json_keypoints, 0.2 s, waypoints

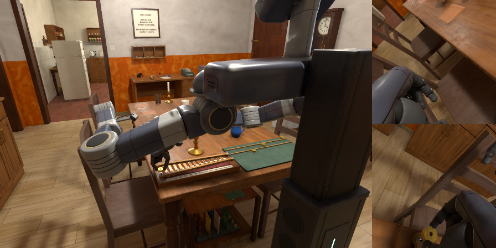R 398 310 844, 0 0 -100, 26 96 0, 10, tips 14 29 124, 15 64 125, 7 45 62, -10 43 56, -22 41 51. L 499 470 931, 0 -1 -100, -99 15 0, 18, tips 15 -24 124, 15 -70 125, 6 -43 74, -10 -40 66, -21 -39 60. Base. Camera -413 464 1375, 88 -30 -36, -33 -94 -1
{"right": {"points": [398.3, 310.3, 963.8, 394.5, 295.4, 843.8, 402.5, 324.6, 843.7], "thumb": [14.2, 28.9, 123.8], "index": [15.1, 63.8, 124.9], "middle": [6.5, 44.7, 62.5], "ring": [-9.7, 42.7, 56.2], "little": [-21.7, 41.3, 50.9]}, "left": {"points": [498.9, 471.1, 1051.5, 479.9, 473.1, 931.5, 517.5, 467.4, 931.4], "thumb": [15.3, -23.7, 124.3], "index": [15.1, -70.1, 125.4], "middle": [5.8, -43.3, 74.3], "ring": [-9.8, -40.0, 66.2], "little": [-21.1, -38.7, 59.7]}, "base": [0.0, 0.0, 0.000]}

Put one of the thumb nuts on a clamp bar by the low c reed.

{"right": {"points": [398.5, 309.3, 961.9, 396.1, 299.3, 841.9, 401.4, 318.6, 841.9], "thumb": [15.2, 41.8, 120.0], "index": [16.8, 50.9, 121.0], "middle": [6.5, 44.7, 62.4], "ring": [-9.9, 42.1, 55.9], "little": [-21.3, 41.3, 50.9]}, "left": {"points": [498.8, 470.9, 1051.5, 479.9, 473.0, 931.5, 517.5, 467.3, 931.5], "thumb": [15.4, -23.7, 124.3], "index": [15.4, -69.8, 125.4], "middle": [5.7, -43.5, 74.6], "ring": [-9.8, -39.9, 66.1], "little": [-20.8, -38.6, 59.7]}, "base": [0.1, 0.0, 0.000]}
